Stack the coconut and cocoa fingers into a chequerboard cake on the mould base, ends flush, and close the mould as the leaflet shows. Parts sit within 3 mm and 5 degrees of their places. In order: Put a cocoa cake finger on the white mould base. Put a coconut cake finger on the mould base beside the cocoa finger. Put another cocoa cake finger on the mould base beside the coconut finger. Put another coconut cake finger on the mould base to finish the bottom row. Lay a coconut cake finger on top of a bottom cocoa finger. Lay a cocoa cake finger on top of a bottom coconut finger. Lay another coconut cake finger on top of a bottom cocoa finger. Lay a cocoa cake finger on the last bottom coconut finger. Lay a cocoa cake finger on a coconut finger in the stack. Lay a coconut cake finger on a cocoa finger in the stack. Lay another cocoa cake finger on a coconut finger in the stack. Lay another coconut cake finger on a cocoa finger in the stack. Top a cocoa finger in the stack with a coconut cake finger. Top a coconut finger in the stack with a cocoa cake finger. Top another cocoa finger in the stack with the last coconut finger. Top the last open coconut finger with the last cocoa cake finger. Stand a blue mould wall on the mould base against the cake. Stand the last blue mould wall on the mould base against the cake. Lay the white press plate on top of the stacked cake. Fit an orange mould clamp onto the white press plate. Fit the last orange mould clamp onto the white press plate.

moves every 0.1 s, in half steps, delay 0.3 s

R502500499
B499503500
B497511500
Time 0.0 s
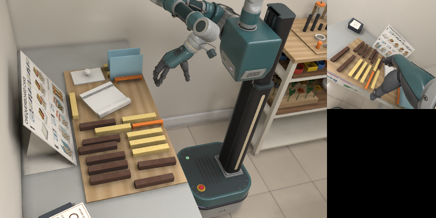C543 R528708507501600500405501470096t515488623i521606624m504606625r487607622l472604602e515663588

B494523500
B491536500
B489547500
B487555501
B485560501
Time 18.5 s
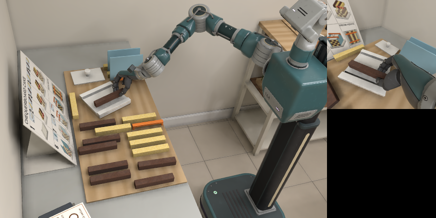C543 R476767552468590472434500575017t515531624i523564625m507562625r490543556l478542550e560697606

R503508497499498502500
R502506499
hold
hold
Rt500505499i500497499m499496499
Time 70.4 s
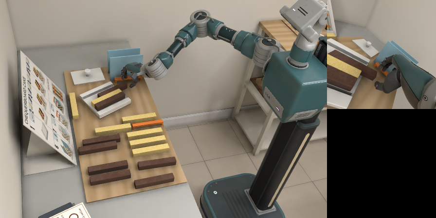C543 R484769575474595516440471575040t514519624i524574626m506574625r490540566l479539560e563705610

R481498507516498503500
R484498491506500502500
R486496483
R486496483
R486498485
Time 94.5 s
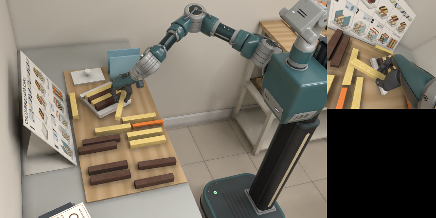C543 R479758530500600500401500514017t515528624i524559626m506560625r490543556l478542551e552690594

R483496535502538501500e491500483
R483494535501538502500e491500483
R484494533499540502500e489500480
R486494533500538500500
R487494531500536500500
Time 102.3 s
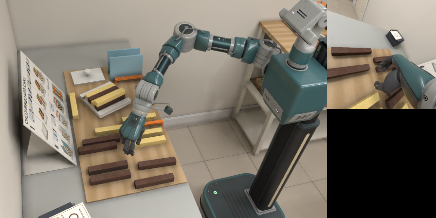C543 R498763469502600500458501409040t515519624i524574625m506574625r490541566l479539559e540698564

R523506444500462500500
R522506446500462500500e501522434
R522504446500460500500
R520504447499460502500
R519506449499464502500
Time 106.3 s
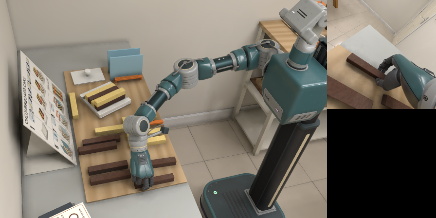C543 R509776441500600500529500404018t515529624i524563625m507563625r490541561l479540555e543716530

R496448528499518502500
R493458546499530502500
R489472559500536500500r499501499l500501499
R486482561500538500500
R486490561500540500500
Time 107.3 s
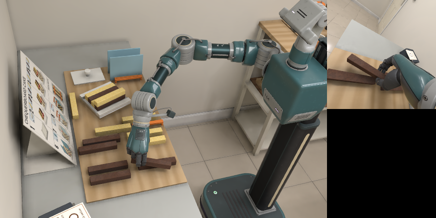C543 R504765459500600500490500401017t516530624i523562625m507562625r490542556l478542551e540704556

R488488561500540500500
R488488561500540500500e512472543
R488488561502540501500
R487490559502540501500
R486492561500540500500
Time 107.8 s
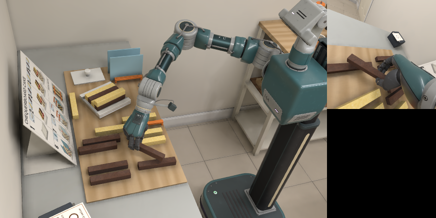C543 R500762475500600500456500410017t516530624i523562625m507562625r490543556l478542551e542696571

R486488561500540500500
R488490561500540500500
R489490559500538500500e515492534
R488490561502538501500e514490529
R488488561502540501500e515490527
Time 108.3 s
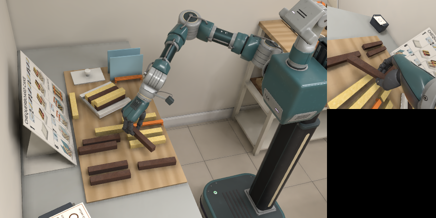C543 R496760491500600500427500431017t516530624i523562625m507562625r490543556l478542551e546692582

R489490559500540500500
R487488559499540502500
R486488561502540501500
R488488561502540501500
R488488561500538500500
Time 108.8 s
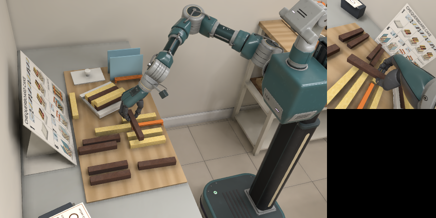C543 R492758507501600500408500461017t516530624i523562625m507562625r490543556l478542551e550690590

R489490559500538500500e511496518
R488490561500540500500e509496513
R489488559502540501500e507496511
R488488561502540501500e507500511
R486488561500540500500e507498511
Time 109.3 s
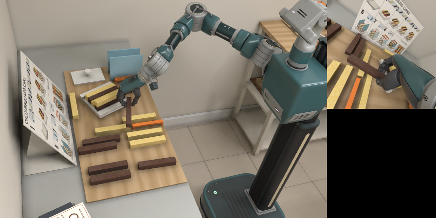C543 R488755523500600500400500495017t516530624i523562625m507562625r490543556l478542551e553690596

R488490561500540500500e506498508
R489490559502538501500e505496506
R489488559502538501500
R489486559499540502500
R488488561499540502500
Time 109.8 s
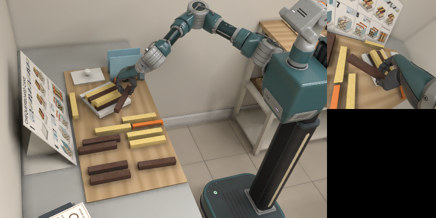C543 R484753539501600499405501530017t516530624i523562625m507562625r490543556l478542551e555689599

R489490559502540501500
R489496557502536501500
R490506549500532500500
R494522536500524500500e495506494
R499530518502514501500e495506494
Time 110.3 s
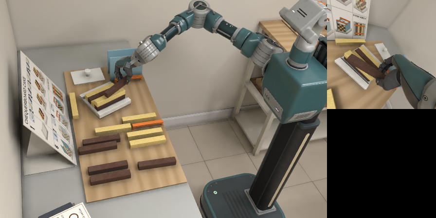C543 R480750555500600500421500561017t516530624i523562625m507562625r490543556l478542551e556689600

R502522507
R502508501t499508498i500496499m499496499
hold
hold
hold
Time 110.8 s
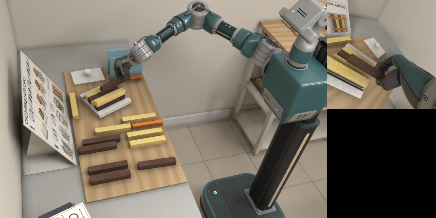C543 R478755563500600500433500575017t516530624i523562625m507562625r490543556l478542551e556690600

hold
R503514497494500500500
R504530495489500501500
R505538497
R506532495
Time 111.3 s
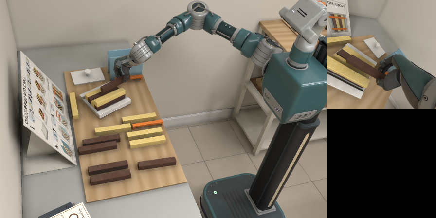C543 R478756563500600500433500575017t515530624i524562625m506562625r490543556l478542551e555690600

R506524495499500502500t501508498
R503516497
R502508499
R502506499
hold
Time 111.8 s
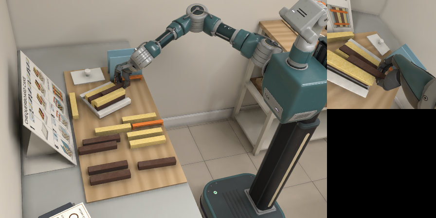C543 R478764562499600495433503575017t515530624i524562625m506562625r490543556l478542551e556694600

hold
hold
Rt501504499i500498499m500498499
Rt499500500i500499500m500499500
Rt500499500i500501500m500501500
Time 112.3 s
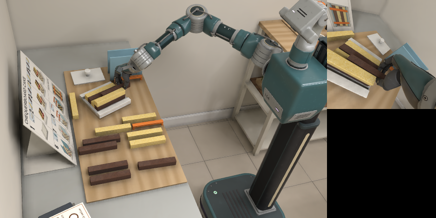C543 R478765562499600495434503575017t515530624i524562625m506562625r490543556l478542551e555694600

Rt500499500i500502500m500502500
Rt500498500i500503500m500503500
Rt500498500i500503500m500503500
Rt500492500i500509500m500509500r500500503l500498503
Rt500492500i500509500m500509500r500499504l500499503
Rt500494500r500498507l501498506
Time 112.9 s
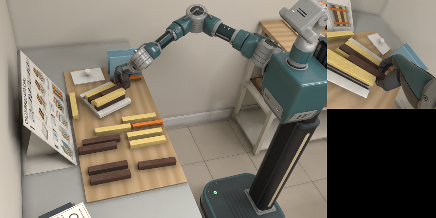C543 R478765562499600495434503575022t515528624i524564625m506564625r490543556l478542551e555694600

Rl500499504
Rr500500504l500500503
Rr500500502l500500502
Rr500500502
R502496499
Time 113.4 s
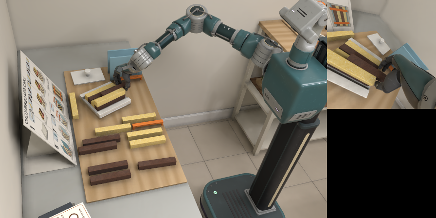C543 R478765562499600495434503575039t515520624i524574625m506574625r490541562l478540556e555694600

R511496505r500500502l501500501
R526496518502500501500
R542496533507500504500e526498533
R553496541511500505500l500499501e536496542
R537496544516500509500e525500528
R502500549520502510500
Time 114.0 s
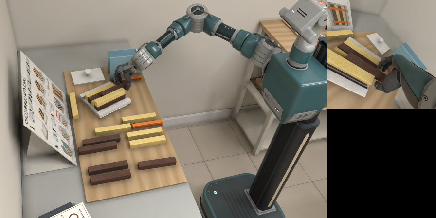C543 R480765564499600496433503575040t515519624i524574625m506574625r490541566l479540559e557694602

R477500535518502510500
R474500509
R481498488
R486498483
R488498484
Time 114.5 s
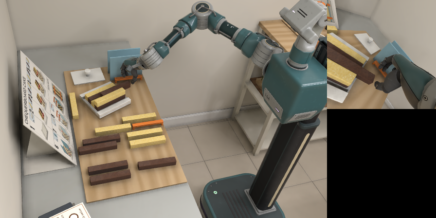C543 R484765575492599509435488575040t515519624i524574625m506574625r490541566l479539560e562694608

R487498486
R486498485
R486498485
R487496486
R488496484
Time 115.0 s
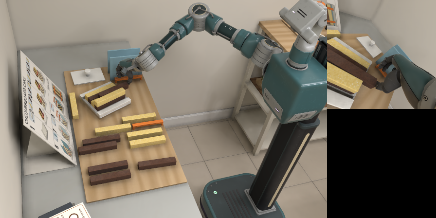C543 R480765572491599510435487575040t515519624i524574625m506574625r490541566l478539560e558694604

R488498484
R486498483
R489498486
R492498491
R497498495
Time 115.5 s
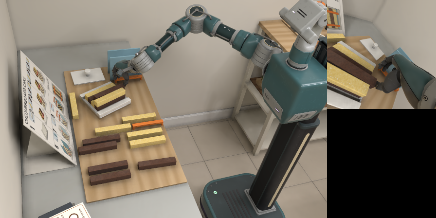C543 R476765569491599510435487574040t515519624i524574625m506574625r490541566l478539560e555695599

hold
hold
hold
hold
hold
R507484504e505490506
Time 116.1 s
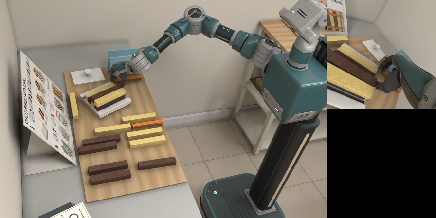C543 R473765567491599510435487574040t515519624i524574625m506574625r490541566l479539560e553695597

R513470506500498500500e511484514
R512458501500494500500e514482517
R509456490500488500500
R509470476500480500500
R512486466501470498500
R513498462499464498500
R514500460498460499500
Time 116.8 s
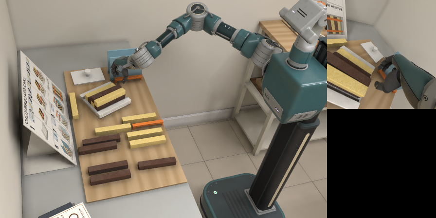C543 R475758567491599510432487572040t515519624i524574625m506574625r490541566l478539560e556691600

R516502459498460499500
R516502459499460498500e509498511
R514502458499462498500
R512502458499460498500
R514502458499460498500
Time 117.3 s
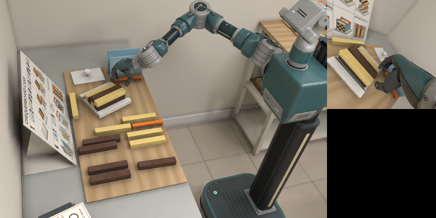C543 R478756558489599506413488547040t515519624i524574625m506574625r490541566l479539560e559692604

R514502460501460498500
R514502458501462498500
R514502458499462498500
R514502458499460498500
R514502458499460498500e503496503
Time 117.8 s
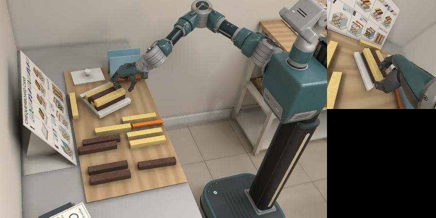C543 R481757547490599502401490514040t515519624i524574625m506574625r490541566l479539560e561691607

R514500458501460498500e499494498
R514500458501462498500e499492498
R514502458501462498500
R514502458499460498500
R514500458501460498500
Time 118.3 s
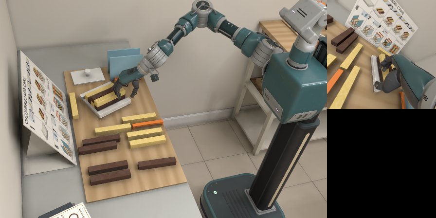C543 R485758536492600499403492479040t515519624i524574625m506574625r490541566l479539560e561691607

R514500458501460498500
R515502456501460498500
R515502456501460498500
R515502456501460498500
R514502458501462498500
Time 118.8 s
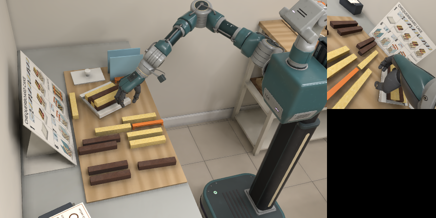C543 R488758526494600497416493447040t515519624i524574625m506574625r490541566l479539560e559690605

R515502456501460498500
R517502457502460499500
R517502457502460499500e481512473
R514500458501460498500e479516471
R515500456501460498500e477518466
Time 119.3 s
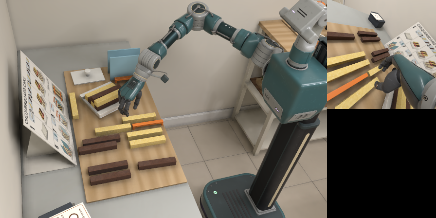C543 R491759515497600496439495421040t515519624i524574625m506574625r490541566l479539560e555692600

R515502456502460499500
R517502457502460501500
R517502457502460501500
R516500459502460501500
R514500458502460499500
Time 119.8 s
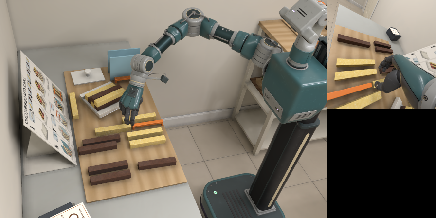C543 R494760505499600497470497405040t515519624i524574625m506574625r490541566l479539560e550695592

R515502456502462499500
R515504456502462501500e479512446
R514512460502464501500e481514444
R513522464502466501500e486518448
R511536476500478500500
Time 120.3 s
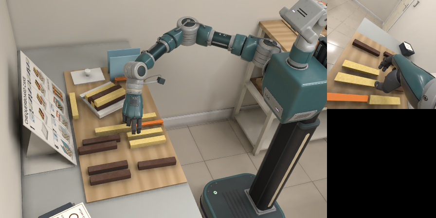C543 R498760494500600499505499400040t515519624i524574625m506574625r490541566l479539560e545700580

R508538488500488500500
R505528497
hold
hold
hold
